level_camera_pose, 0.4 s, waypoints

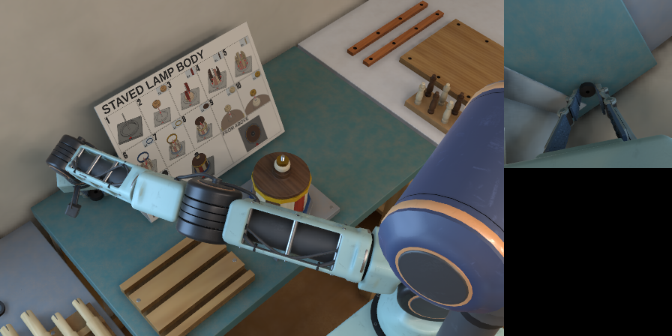R -352 1200 879, -5 91 40, -99 0 -15, 35. Base. Camera 2028, 1 78 62, 100 -1 0
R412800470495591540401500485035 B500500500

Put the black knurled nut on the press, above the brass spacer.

R424787451477591534417500445023
